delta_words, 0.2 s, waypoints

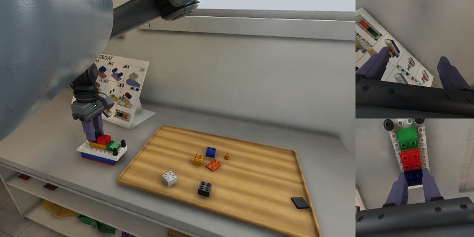R -268 361 550, 0 100 0, -31 0 -95, 30. L -393 242 752, 0 100 0, -99 0 -11, 94. Base. Camera 451, 1 47 88, 100 -2 0

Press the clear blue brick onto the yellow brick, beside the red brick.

R right 2 down 9 near 1 tipaway 0 close 13 L right 0 B500500500
